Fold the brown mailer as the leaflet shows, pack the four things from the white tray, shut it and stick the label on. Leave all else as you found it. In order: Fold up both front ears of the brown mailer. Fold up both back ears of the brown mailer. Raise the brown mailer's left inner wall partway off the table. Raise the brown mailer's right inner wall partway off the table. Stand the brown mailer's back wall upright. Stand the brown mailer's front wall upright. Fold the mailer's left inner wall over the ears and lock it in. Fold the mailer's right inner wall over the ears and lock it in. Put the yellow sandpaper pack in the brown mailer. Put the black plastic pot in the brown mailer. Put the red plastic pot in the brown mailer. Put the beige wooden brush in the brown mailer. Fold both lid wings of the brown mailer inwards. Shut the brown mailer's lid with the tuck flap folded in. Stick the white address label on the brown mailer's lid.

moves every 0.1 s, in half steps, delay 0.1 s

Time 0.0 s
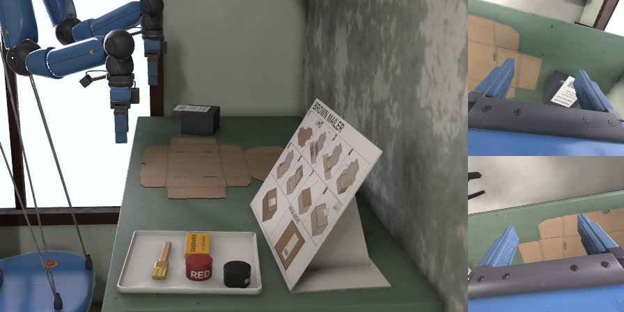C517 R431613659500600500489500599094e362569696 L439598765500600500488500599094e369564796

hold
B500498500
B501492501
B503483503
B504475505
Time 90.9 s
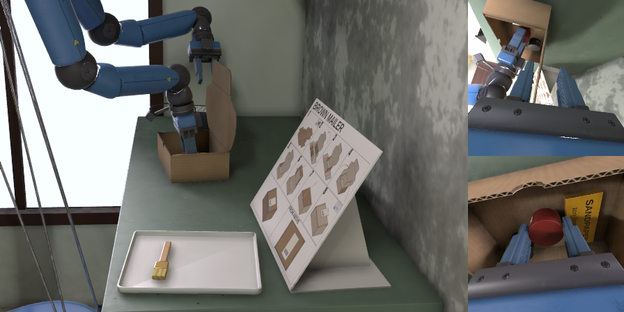C517 R473639694517599504475500597050e410565635 L483593744514573433597505525038e406555742

hold
hold
hold
hold
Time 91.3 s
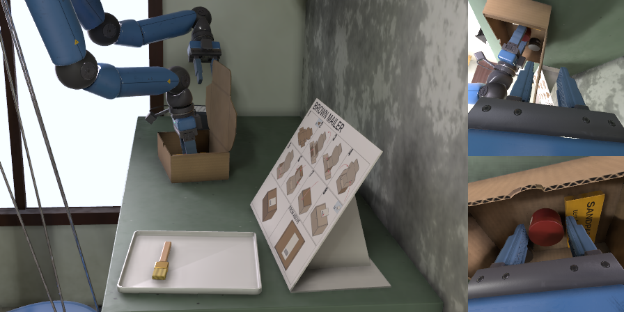C517 R473639694517598504475500597061e410565634 L483593744514573433597505525038e406555742

hold
R500446500
R499398494500498500500
R498400458498490501500
R497430420496482502500
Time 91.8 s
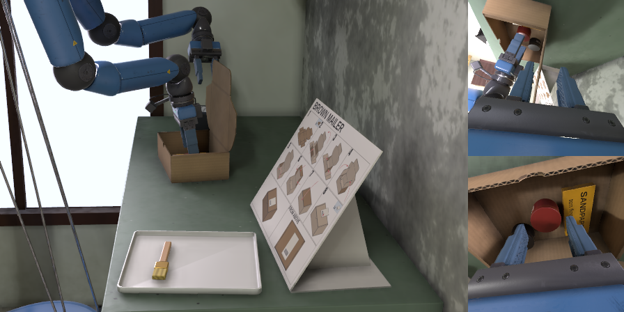C517 R473626693517598505473500596061e407566631 L483593744514573433597505525038e406555742

R497466394497476504500
R495492379497472504497
R496504372495470503500
R497504374495470503500
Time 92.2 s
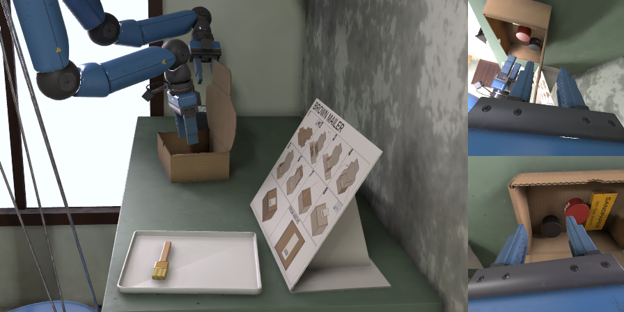C517 R472619669514599506455501589061e398570618 L483593744514573433597505525038e406555742

R495504375495470503500
R495504375495470503497
R495504375496470502500
R496502372496470500497
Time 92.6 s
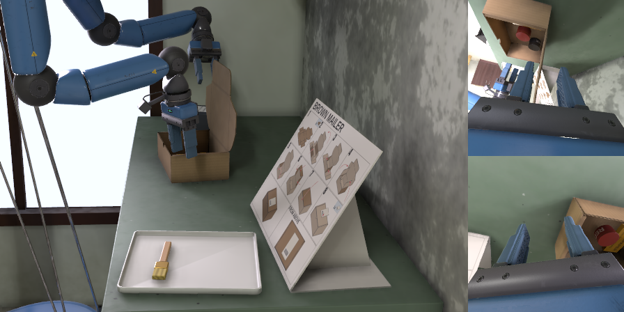C517 R471620642510599506436502577057e389570612 L483593744514573433597505525038e406555742

R496502372494470501500
R496500372495470503497
R497500374495470503500
R497500374495470503497
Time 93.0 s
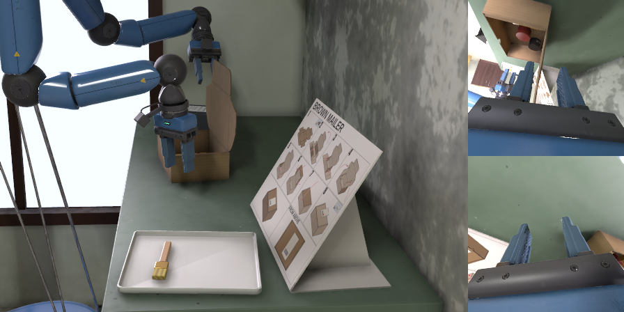C517 R470620614508600506420502560051e387570612 L483593744514573433597505525038e406555742

R497500374493470504500
R496500372495470503497
R496500372495470503500
R498500371495470503497
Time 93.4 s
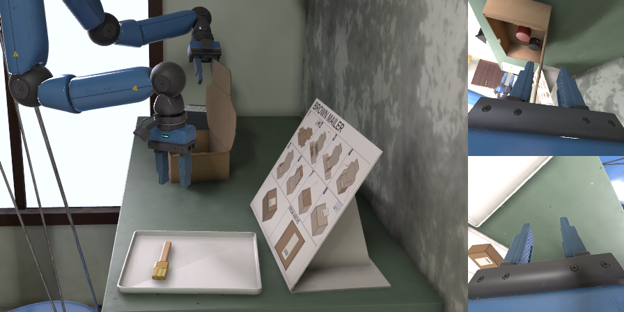C517 R469620586504600505408502540045e393570610 L483593744514573433597505525038e406555742

R498500371495470503500
R498500371495472503500
R496500372495472503500
R496506377495470503500
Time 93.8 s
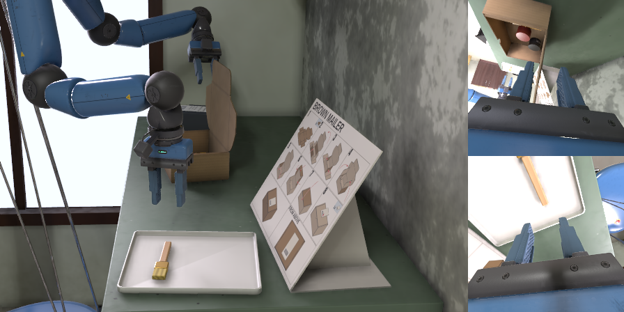C517 R469621558502600503402501519042e403568601 L483593744514573433597505525038e406555742

R497536399495476503500
R499562428496484500500
R500546463496492500500
R500516488
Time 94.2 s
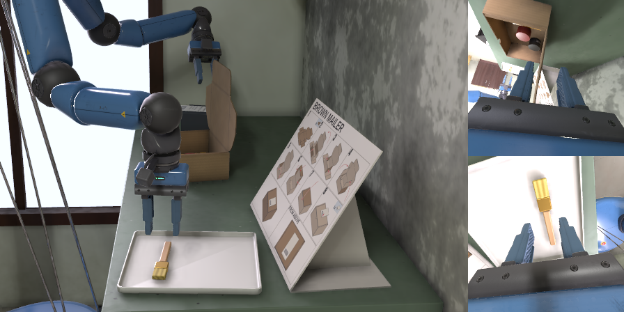C517 R468630539500600501400500503042e409566593 L483593744514573433597505525038e406555742

hold
R498500501500500500500
R500504500
R499524498
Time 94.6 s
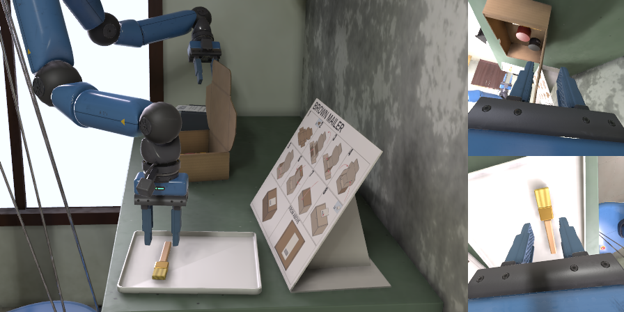C517 R468630539500600500400500503042e409566593 L483593744514573433597505525038e406555742

R498546496
R498554496
R498550496
R499530498
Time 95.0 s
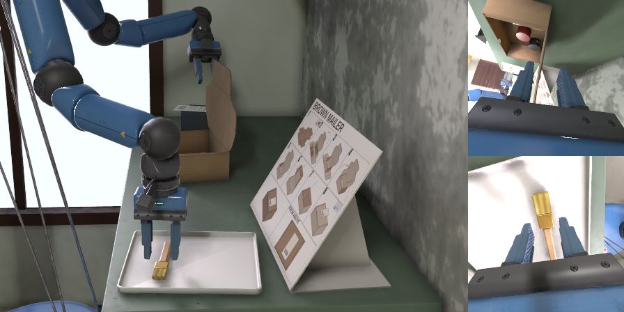C517 R468640538500600500400500503042e410565591 L483593744514573433597505525038e406555742

hold
R500500500
R500500500500502500497
hold
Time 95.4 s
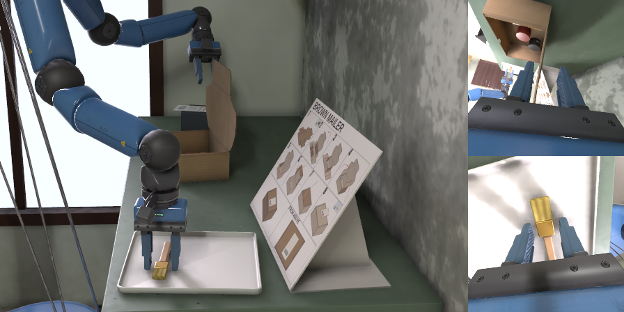C517 R468643538500600500400500503042e411565591 L483593744514573433597505525038e406555742

hold
hold
R498498501500500500497
hold
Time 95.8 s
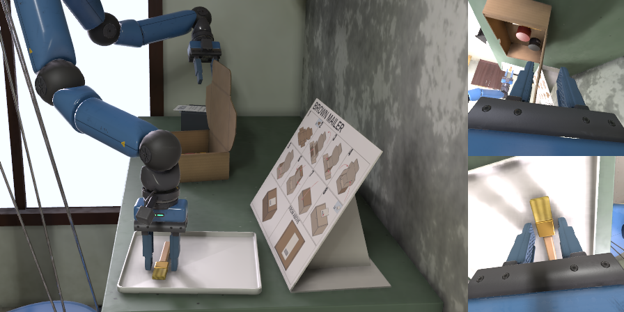C517 R468643538500600500400500504037e411565591 L483593744514573433597505525038e406555742

R500500500500500500497
hold
R500500500500500500497
hold
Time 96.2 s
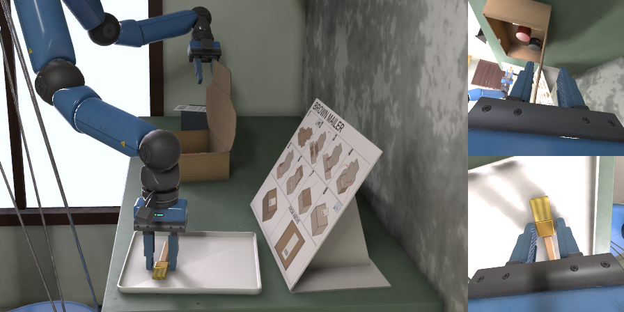C517 R468643538500600500400500504034e411565591 L483593744514573433597505525038e406555742

R500500500500500500497
hold
R499498498500500500497
hold
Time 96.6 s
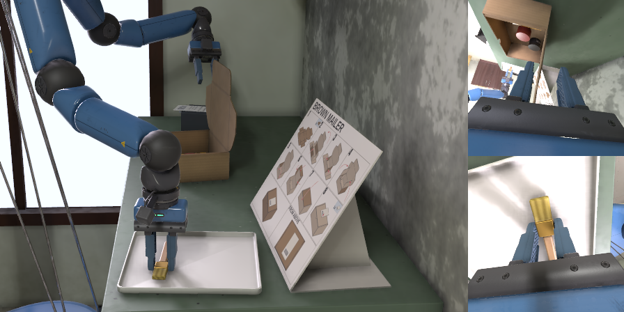C517 R468643538500600500400500504026e411565591 L483593744514573433597505525038e406555742

R500500500500500500497
hold
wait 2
R500446500
R500394504499498498500
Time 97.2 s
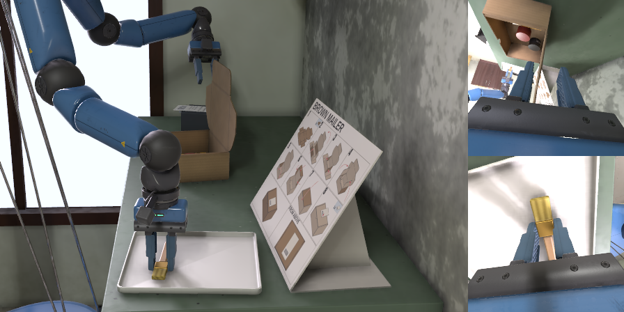C517 R467642538500600500400499504026e410565592 L483593744514573433597505525038e406555742

R499392535500496500500
R498420572501494502500
R500454600500490500500
R499484619500488500500
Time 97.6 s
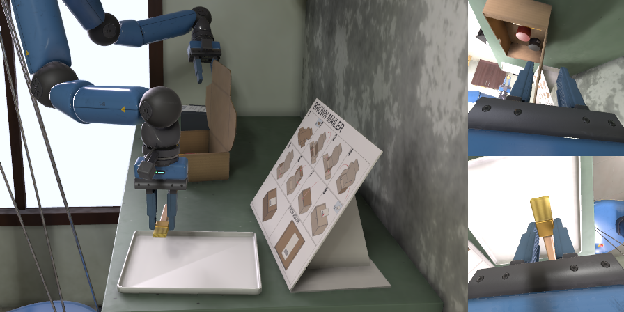C517 R468621548500600499400500500026e404568600 L483593744514573433597505525038e406555742

R498498626501488502500
R499500628503488501500
R498500626503488501500
R497498627502488499500
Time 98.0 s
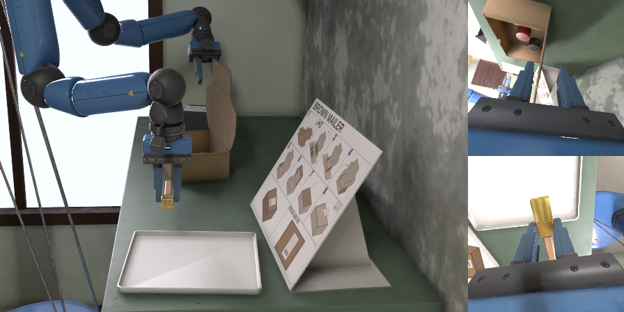C517 R468620572500600499400500492026e396570608 L483593744514573433597505525038e406555742

R498498629502486499500
R499498628503488501500
R499500628501488502500
R498500626500488500500
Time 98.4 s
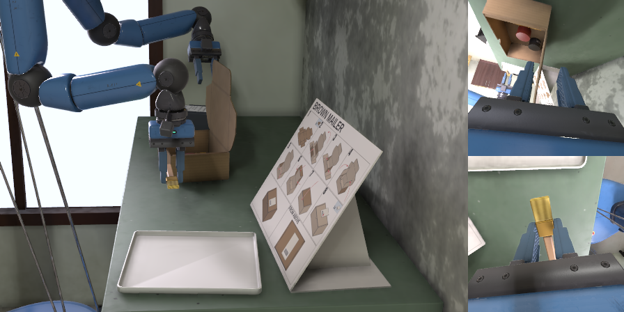C517 R468620603500600499402500482026e389570612 L483593744514573433597505525038e406555742

R498498626502488499500
R499498628503488501500
R499498628503486501500
R499498628503486501500
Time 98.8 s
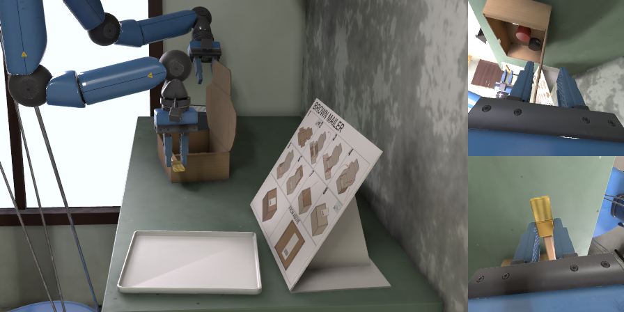C517 R468619631500600499404500472026e392570613 L483593744514573433597505525038e406555742

R498498626503488501500
R499498628502488499500
R499498628502488499500
R498502626501488502500
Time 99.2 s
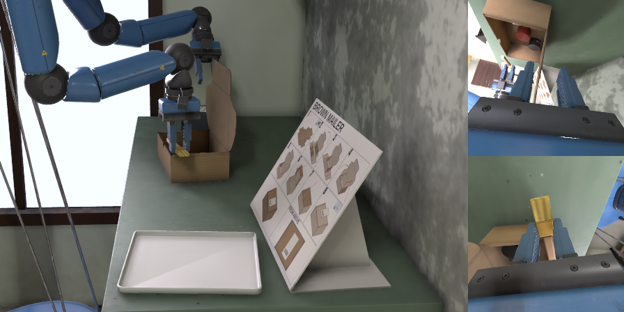C517 R468619659500600499407500463026e401569620 L483593744514573433597505525038e406555742

R499528610501490502500
R498558588502492499500
R498588551
R500600516
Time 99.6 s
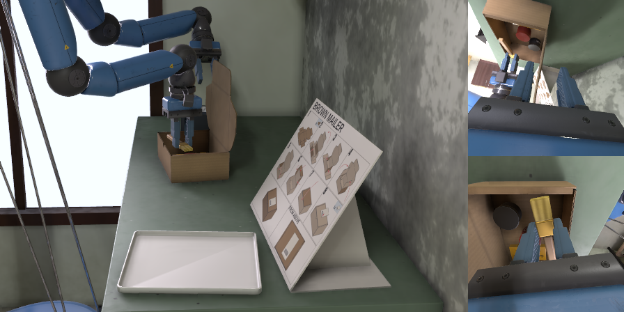C517 R468628680500600499410500457026e408567629 L483593744514573433597505525038e406555742

R498578501
R499546498502498499511
R500520500
R500506500500500500500
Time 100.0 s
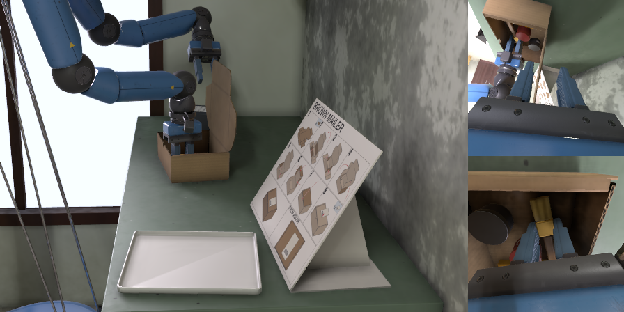C517 R468643681500600500410500456026e409566630 L483593744514573433597505525038e406555742

hold
hold
hold
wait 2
R500458500
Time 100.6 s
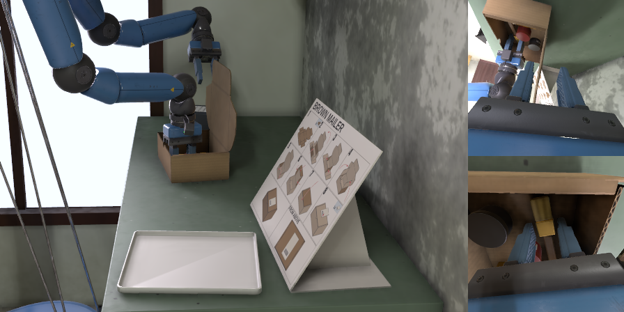C517 R468643681500600500410500456037e409566630 L483593744514573433597505525038e406555742

R500418500
R500404500
R502408492503502501500
R516418475513504499500
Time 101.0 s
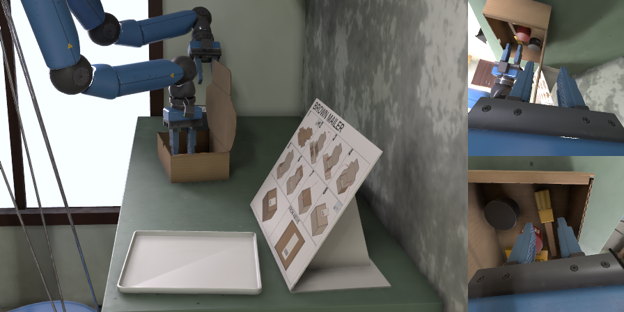C517 R468626681501600500410501457037e407567628 L483593744514573433597505525038e406555742

R530430459525504500500
R538442445531506499500
R543450438533508498500
R542452436535508497500
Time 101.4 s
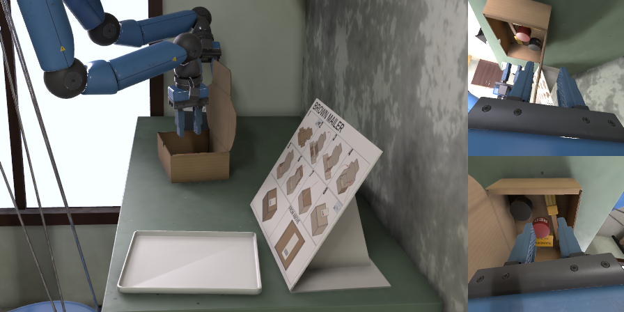C517 R475612671502598520408510461037e405568620 L483593744514573433597505525038e406555742

R545450437535508497500
R546452438534508500500
R549452444532506501500
R559456463526506511500
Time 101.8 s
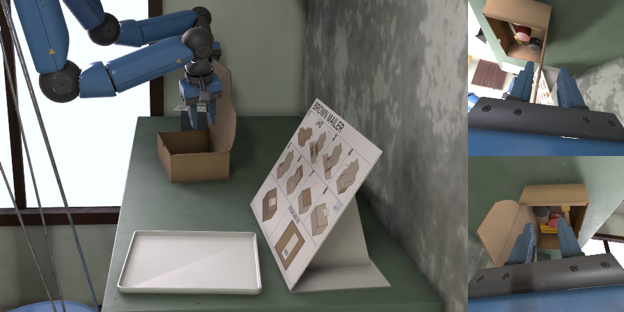C517 R485601657505589545406520471037e407568615 L483593744514573433597505525038e406555742

R572462486518504524500
R578468505512500534500
R575474516506500536500
R546484513502500524500
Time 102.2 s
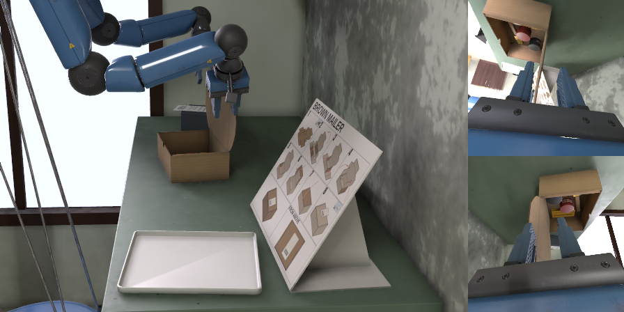C517 R501593655489582556403505475037e432559615 L483593744514573433597505525038e406555742

hold
R496498500
hold
hold
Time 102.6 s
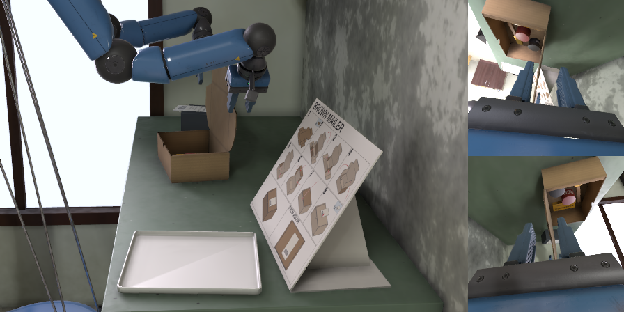C517 R505592656483581557403498475037e436557616 L483593744514573433597505525038e406555742

hold
R503502501
hold
R500500500
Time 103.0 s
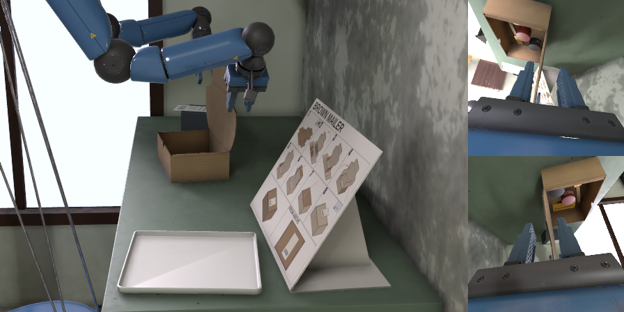C517 R505592656483581556403498475037e436557616 L483593744514573433597505525038e406555742

hold
hold
R494516510 L495512487501500497500
R491532521 L493526474502500495500
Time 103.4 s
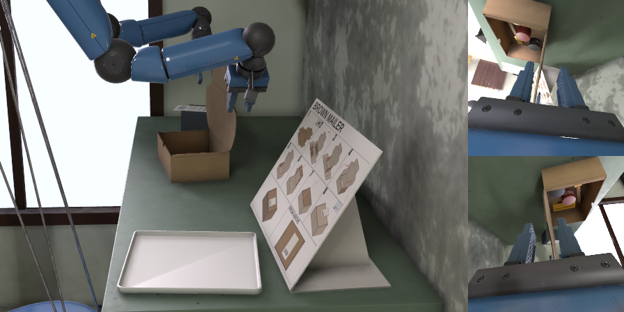C517 R505592656484581557403498475037e435557616 L483593744514573433597504525038e405555742

R490538524 L497532470502500495500
R492532523 L503530473
R496518514 L504520482
R499506503
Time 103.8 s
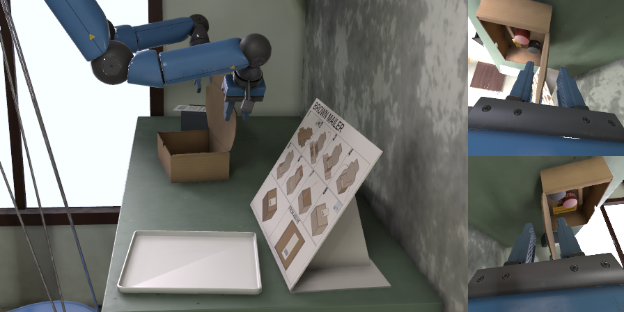C517 R503600661483581557403498474037e433558618 L483600737516573434597502525038e403558738

hold
R500500500499502498464 L498498501500500500462
hold
R498498501500500500500
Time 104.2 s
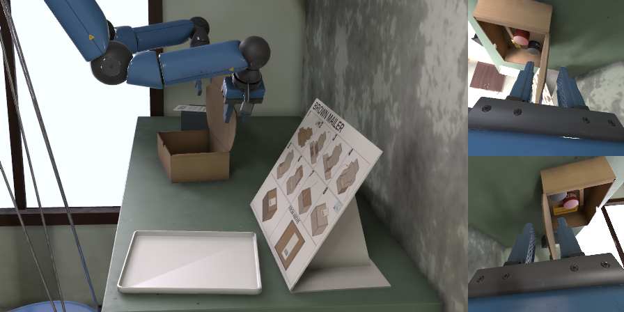C517 R503600661484581556403499475037e433558618 L483600737516573434597502525038e403558738

hold
hold
hold
hold
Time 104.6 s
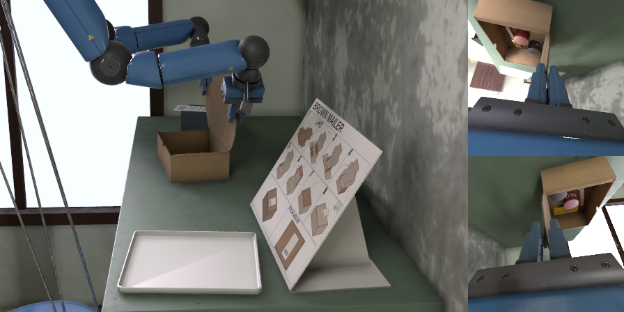C517 R503600661484581556403498475003e433558618 L483600737516573434597502525002e403558738

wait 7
R499498498
L500498500
hold
hold
R492498498500520500500 L491498496500480500500
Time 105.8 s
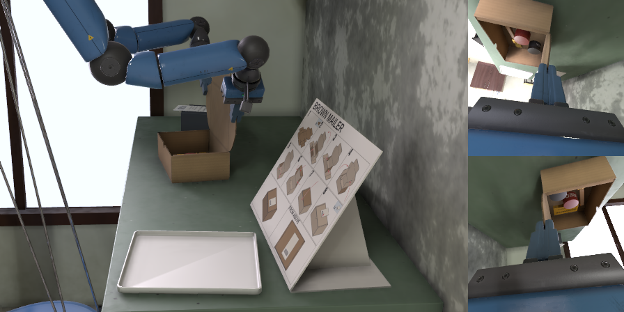C517 R503600661484581556403499475002e433559618 L483600737516573434597502525002e403558738

R482498496500540500500 L483498493502460499500
R471498497500554500500 L475498488501446497500
R468498499500564500500 L473498483502436499500
R468498504500570500500 L472498479502430499500
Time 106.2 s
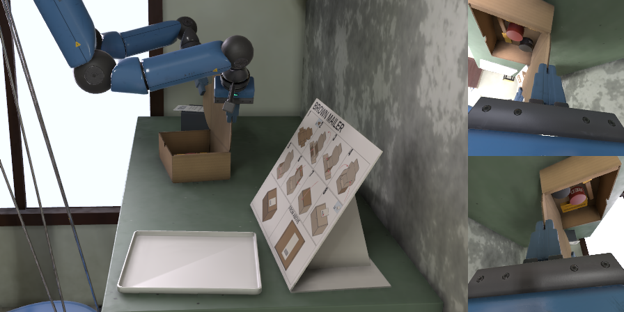C517 R499600661504581558400499507002e415566616 L479600736536573443584501555002e385567729

R469500510500572500500 L477500478502428499500
R472500515500572500500 L482500476502428499500
R475500516500572500500 L487500473500428500500
R477500520500570500500 L489500472500430500500
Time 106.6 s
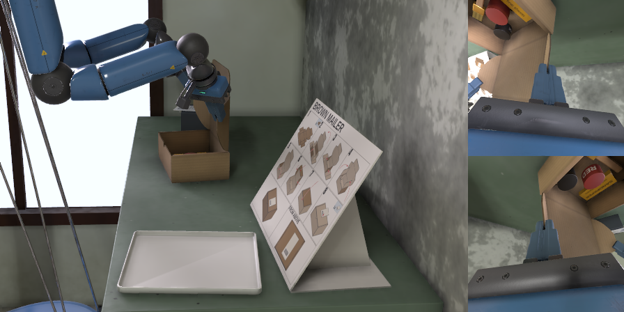C517 R492600663535581547419500559002e395570614 L474600730561574471542501591002e363570717

R479500520501566502500 L492500473500434500500
R485500522501562502500 L496500472500438500500
R489500522500560500500 L502500474500442500500
R493500520502554499500 L505500479500448500500
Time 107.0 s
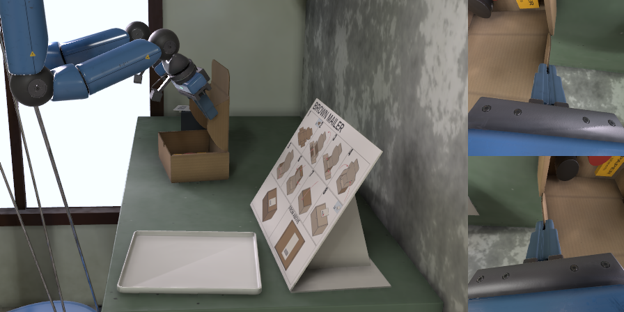C517 R488600668553581524458501591002e391570613 L473600724567574505493500600002e355570716

R493502517503544496500 L502502483501456497500
R485508506506526485500 L489508488503474485500
R472516495510508472500 L475514491507492471500
R464524488510502460500 L462522493512498459500
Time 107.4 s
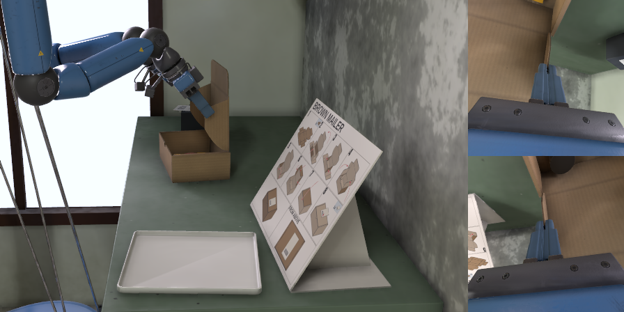C517 R486601671565576511484500599002e386570610 L472601720570567524467501594002e350569718

R461528487513502457500 L459526493513498457500
R468530488512500459500 L467528493512500459500
R476530490510500465500 L475530496510500465500
R482530492508500468500 L482530496508498468500
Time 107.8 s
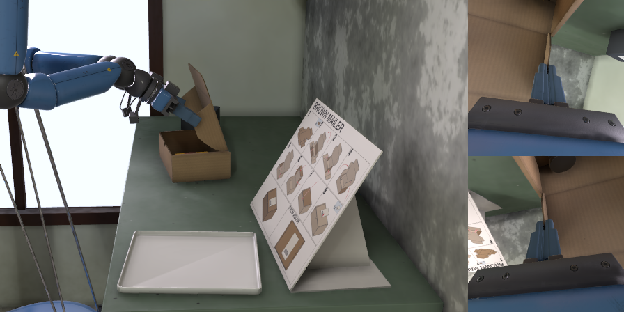C517 R478606669585551516483497598002e377568598 L464606719587540528468503595002e338567724

R483528493508500473500 L486528499508498473500
R485522494508500477500 L487520498506500478500
R492512498
L498500501499498498500
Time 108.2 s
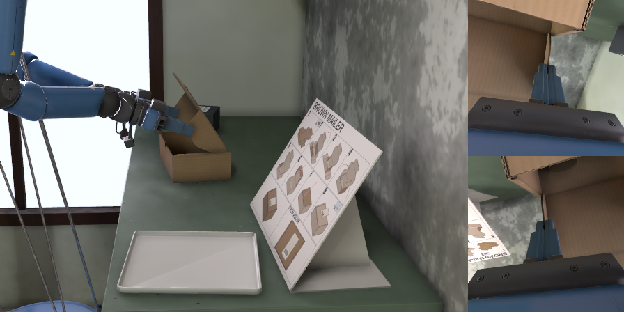C517 R475611668592534519482496598002e376568595 L462611718593522529469504595002e338566725

hold
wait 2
R500500500500500500500
hold
L500498500
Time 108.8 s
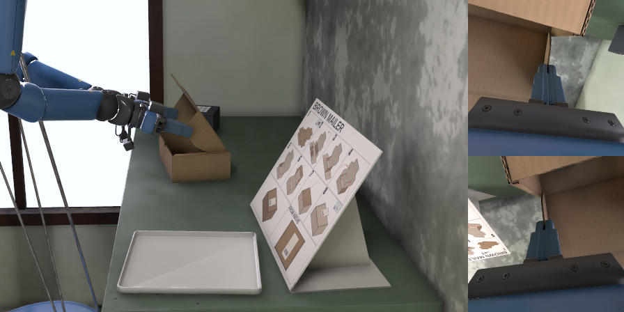C517 R475611668593533519482496598002e376568595 L461611718593521530469505595002e338566725

hold
R500500500500500500522
hold
hold
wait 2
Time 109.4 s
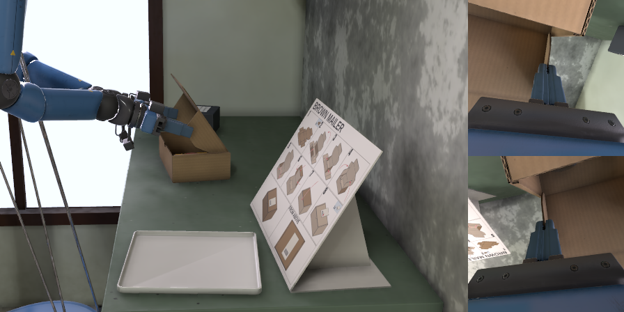C517 R475611668592533519482496598018e376568595 L461611718593522530468505595002e338566725

hold
hold
R485494490494496510500
R460486476481488524500
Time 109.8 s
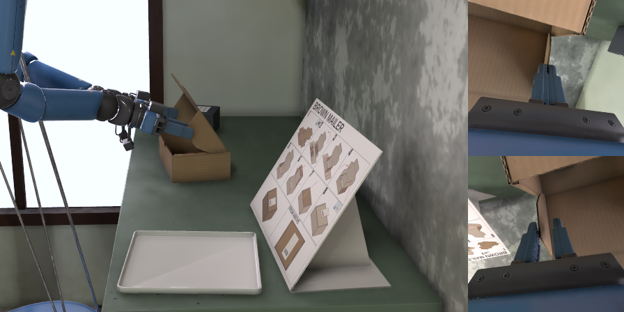C517 R473611667591536519481497598024e375567593 L461611718593522530468505595002e338566725

R449478466469480531500
R467474465463474527500
R488472466460472519500
R500472466458468514500
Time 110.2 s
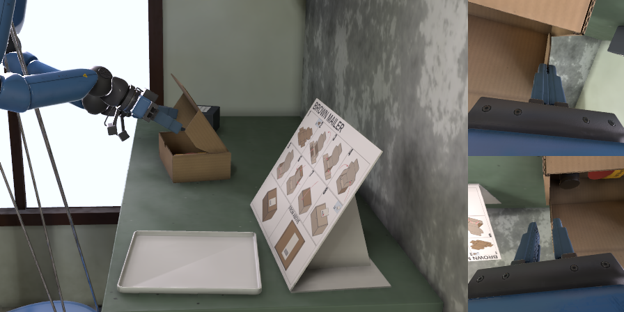C517 R466605660578558521463517591024e367565588 L461611718593522530468505595002e338566725

R507470467454466512500
R511466471454464512538
R519462480454458512500
R527460495455452513500
